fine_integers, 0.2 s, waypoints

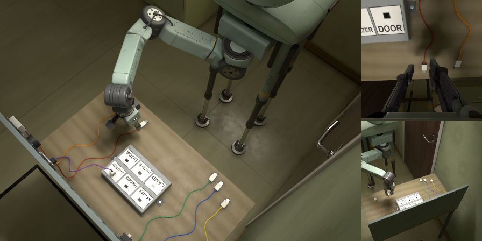R 668 -138 90, -14 3 -99, -13 -99 -1, 36. Camera 1004 316 1250, -35 -25 -90, -63 77 3
66785,-13783,9035,-31088,2036,2234,3610

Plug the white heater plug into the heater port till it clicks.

66117,-14307,7614,-30795,2165,4485,3610
